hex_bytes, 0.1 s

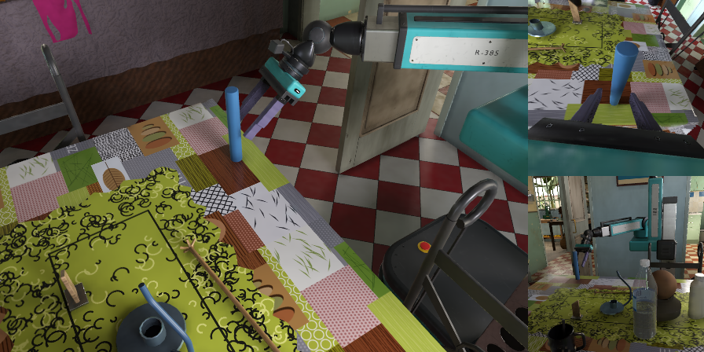R -55 630 835, -65 71 -29, -40 0 92, 65. Camera 731, -1 69 72, 100 1 0

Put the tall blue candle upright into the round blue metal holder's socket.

7FD80B8AF8008008008DF
